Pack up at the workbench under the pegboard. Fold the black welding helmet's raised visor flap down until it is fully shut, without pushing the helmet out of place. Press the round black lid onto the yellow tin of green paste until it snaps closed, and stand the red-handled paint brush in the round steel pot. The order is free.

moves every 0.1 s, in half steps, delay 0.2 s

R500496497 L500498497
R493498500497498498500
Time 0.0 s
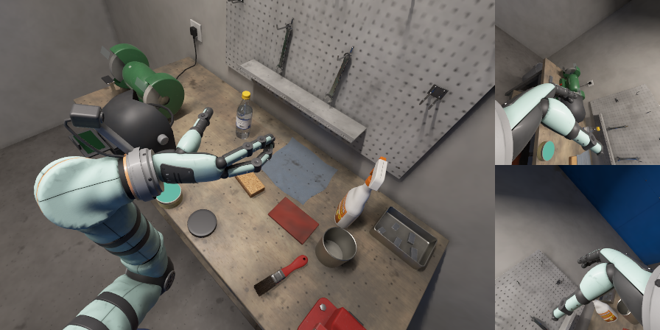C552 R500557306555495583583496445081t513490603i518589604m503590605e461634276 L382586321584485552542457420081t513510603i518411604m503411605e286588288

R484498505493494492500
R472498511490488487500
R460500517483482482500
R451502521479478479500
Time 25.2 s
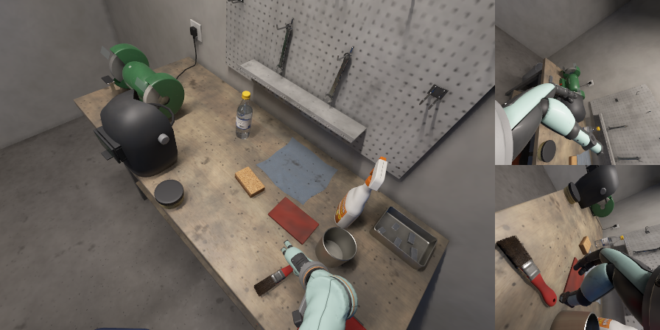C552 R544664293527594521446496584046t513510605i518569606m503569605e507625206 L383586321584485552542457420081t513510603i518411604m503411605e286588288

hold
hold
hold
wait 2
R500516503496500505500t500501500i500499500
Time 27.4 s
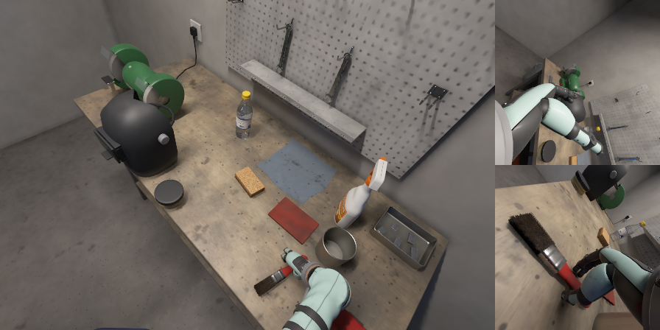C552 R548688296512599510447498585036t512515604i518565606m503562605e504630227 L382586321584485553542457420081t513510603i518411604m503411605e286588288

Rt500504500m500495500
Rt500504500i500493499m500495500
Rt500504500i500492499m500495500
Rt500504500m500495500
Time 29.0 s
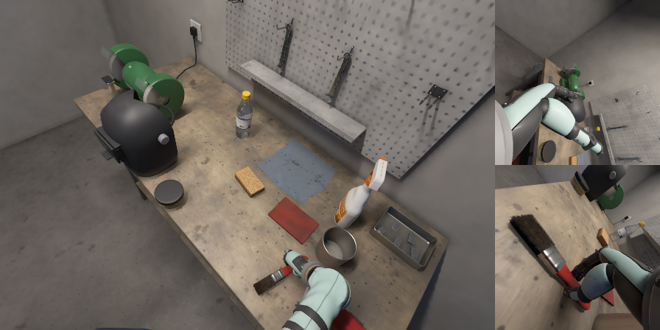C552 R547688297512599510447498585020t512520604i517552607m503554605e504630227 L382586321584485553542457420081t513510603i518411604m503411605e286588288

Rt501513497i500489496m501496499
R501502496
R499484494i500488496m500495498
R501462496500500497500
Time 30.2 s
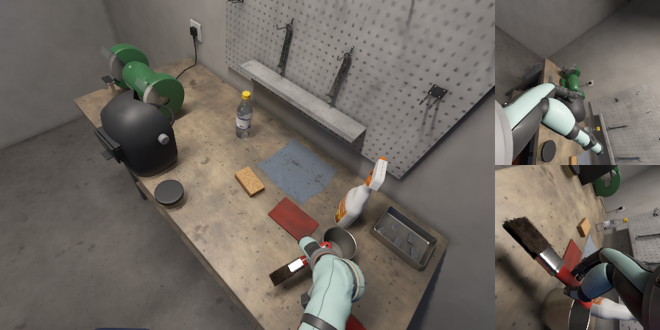C552 R556660298541590511459508591017t513522605i518550606m503552605e510620213 L382586321584485552542457420081t513510603i518411604m503411605e285588288

R528434506508514466500
R528442506505514466500
R528448506505514466500
R530454507507514468500
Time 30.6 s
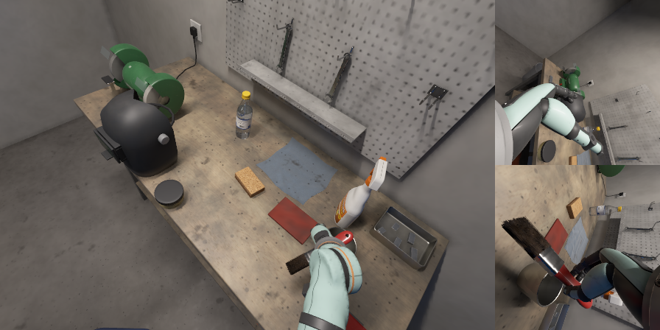C552 R564646300564576509472512595017t513522605i519550606m503552605e512614210 L383586321584485552542457420081t513510603i518411604m503411605e286588288

R530462507508514466500
R530468507507514465500
R530474507505514466500
R530482507505516466500
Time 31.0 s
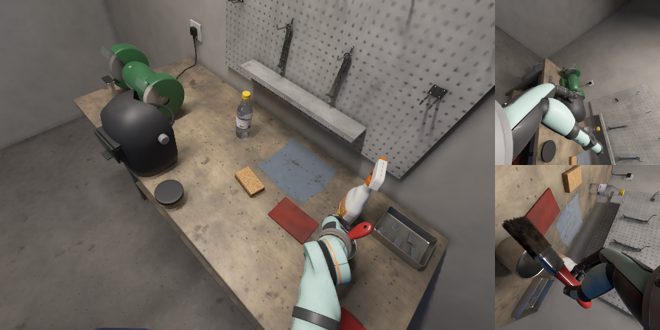C552 R572636302582557505486512598017t513522605i519550606m503552605e512613211 L382586321584485553542457420081t513510603i518411604m503411605e286588288

R531488506507516465500
R531492506507514465500
R530496507507514465500
R531498509507516465500
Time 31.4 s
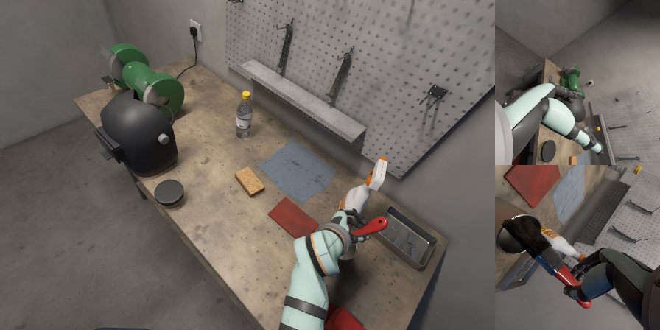C552 R580632304594535497500509600017t513522605i519550606m503552605e510619215 L382586321584485553542457420081t513510603i518411604m503411605e286588288

R531498509505516466500
R527498508506514469500
R519500504504510475500
R512500501500506483500
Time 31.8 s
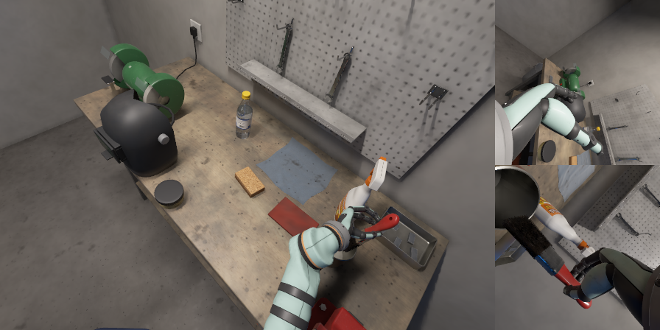C552 R588631306599511487513503599017t513522605i519550606m503552605e506628224 L382586321584485553542457420081t513510603i518411604m503411605e286588288

R504498498502504491500
Rt501510498i498493498m501498500
R497498498
Ri499493497
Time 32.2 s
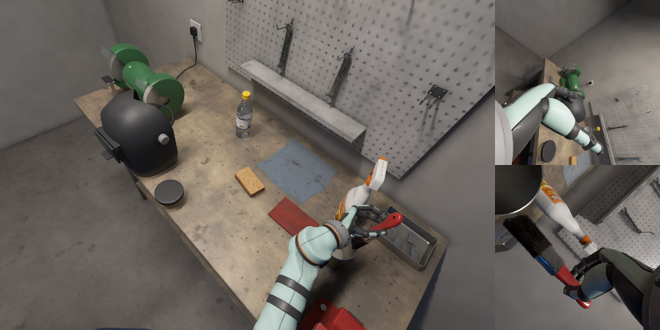C552 R590631307599501483517500599017t513522605i519550606m503552605e503632230 L382586321584485553542457420081t513510603i518411604m503411605e286588288

R497498498
R497510498498500499500
R496526499500500497500
R494546501
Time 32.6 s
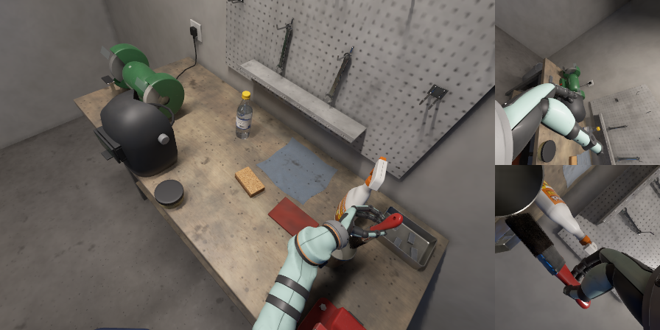C552 R590632307599500483517500599017t513522605i518550606m504553605e502632230 L382586321584485553542457420081t513510603i518411604m503411605e286588288

R493562502501500496500
R492568501
R492568501502500497500
R493556500t501511497i499492498m499497499
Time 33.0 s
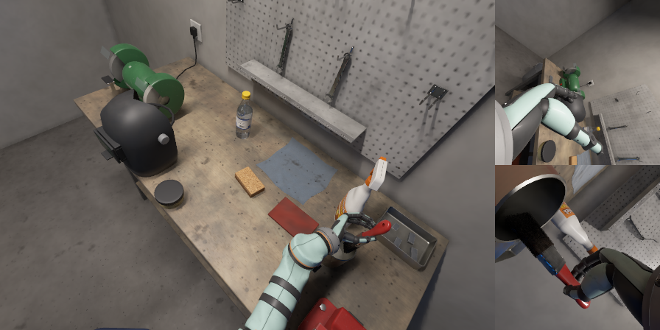C552 R590644307598498483517499599017t513522605i518550606m504553605e499636233 L382586321584485553542457420081t513510603i518411604m503411605e286588288

R494540498500500497500t501512496
R496528499t501514496i499490497m500496498
R497520498t501512497i500491497
R497508498t501513497i500490496
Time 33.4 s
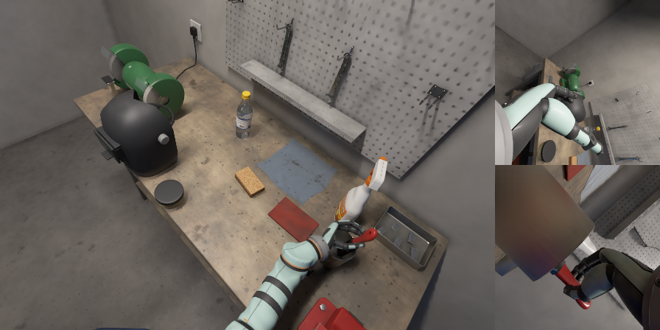C552 R589656308598496483517498599017t513522604i517551606m503553605e495639238 L382586321584485553542457420081t513510603i518411604m503411605e286588288

Rt501511497i500491497
Rt501513497i499490497
hold
Rt501510498i500492498m500497499
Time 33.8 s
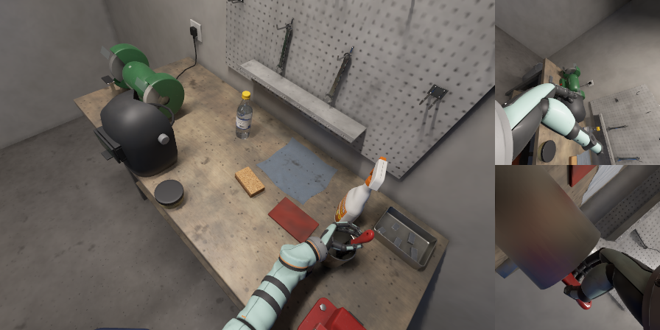C552 R589658308598496483517498599016t512522604i518551606m504552605e495639239 L382586321584485553542457420081t513510603i518411604m503411605e286588288

Rt501503499i500497499m500499500
Rt501499500i501500500m500501500
Rt501499500i500501500m500501500
Rt501498500i500502500m500502500
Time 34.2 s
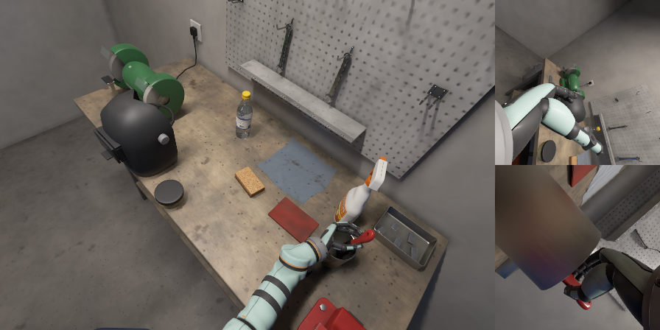C552 R589658308598496483517498599018t512522604i517551606m504553605e495639239 L382586321584485553542457420081t513510603i518411604m503411605e286588288

Rt500498500i500503500m500503500
Rt500494500i500507499m500506500
Rt500490500i500514499m500511500
Rt500487500i500516499m500514500
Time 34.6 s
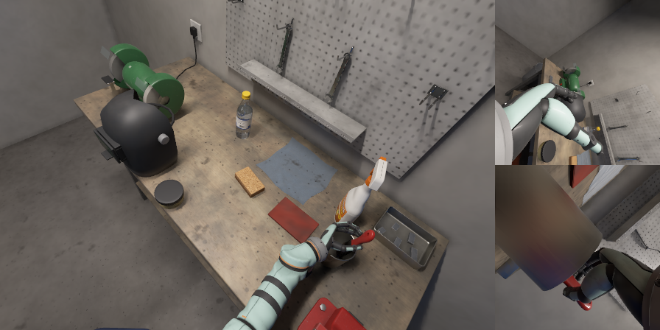C552 R589659308598496483517498599023t512519604i518554606m504555605e494639239 L383586321584485553542457420081t513510603i518411604m503411605e286588288

Rt500492500m500511500
hold
hold
hold
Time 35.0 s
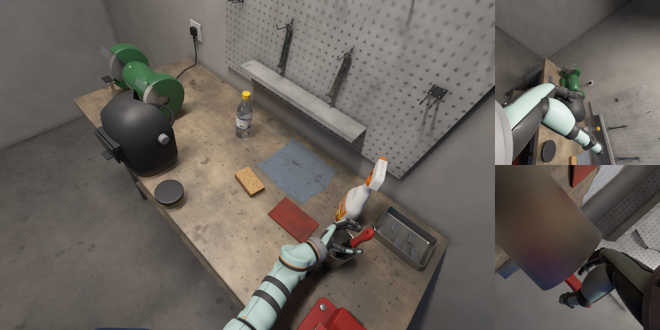C552 R589659308598496483517498599049t512508605i518570605m504569605e494639239 L382586321584485553542457420081t513510603i518411604m503411605e286588288

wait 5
R497494498
R484492501
R468488503
R448480506
R432474506
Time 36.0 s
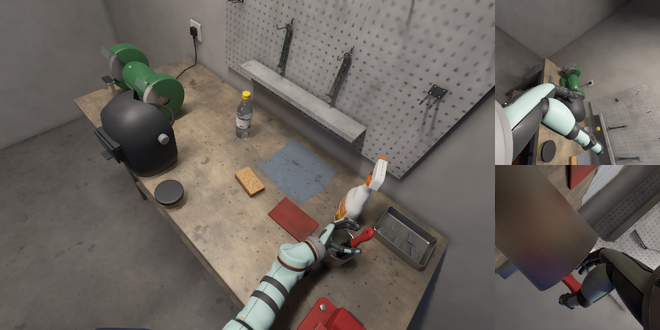C552 R587658308598496483517499598050t512507605i518571605m504570605e494640238 L383586321584485553542457420081t513510603i518411604m503411605e286588288

R428466508
R429458511
R433452509
R440452507
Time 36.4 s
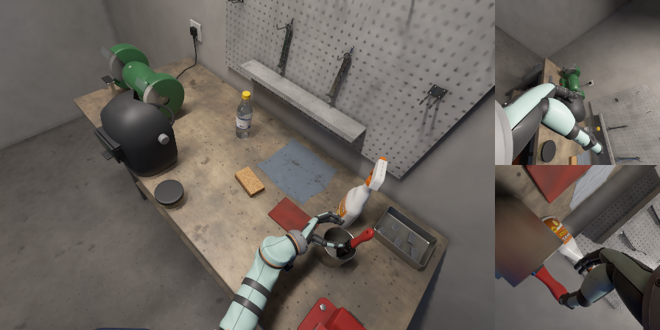C552 R573653310598497483517499599050t512508605i518571605m504570605e488648233 L382586321584485553542457420081t513510603i518411604m503411605e286588288

R455462506
R472472504
R484482501
hold
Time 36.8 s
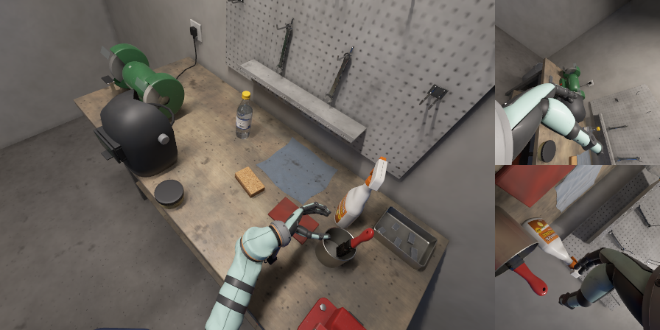C552 R562644312598496483517499599050t512508605i518571605m504570605e484652231 L382586321584485553542457420081t513510603i518411604m503411605e286588288

hold
hold
hold
hold
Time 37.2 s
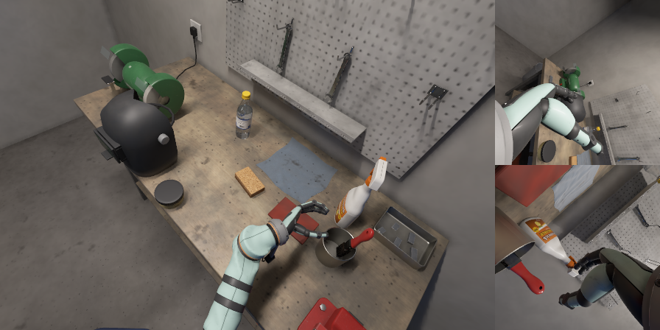C552 R561643312598496483517498599050t512508605i518571605m504570605e484652231 L383586321584485553542457420081t513510603i518411604m503411605e286588288

hold
hold
hold
hold
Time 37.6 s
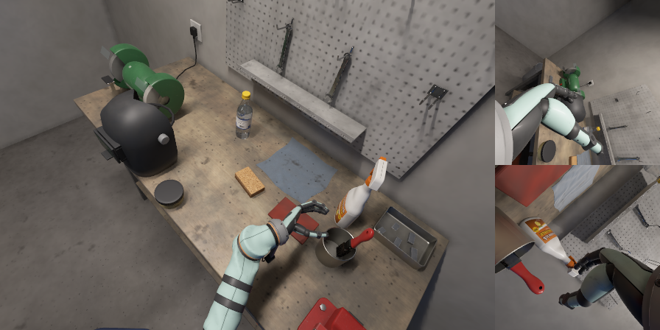C552 R561643312598496483517498599050t512508605i518571605m504570605e484652231 L382586321584485553542457420081t513510603i518411604m503411605e286588288

hold
hold
hold
hold
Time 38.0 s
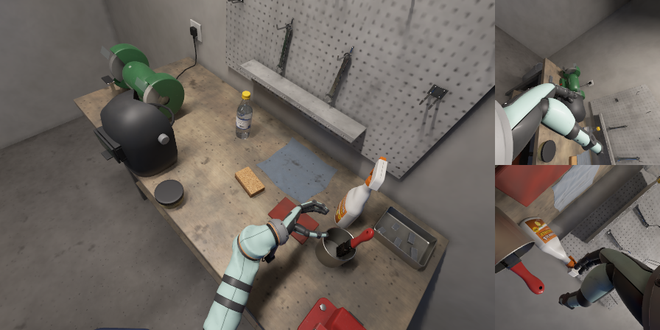C552 R561643312598496483517498599050t512508605i518571605m504570605e484652231 L382586321584485553542457420081t513510603i518411604m503411605e286588288

done
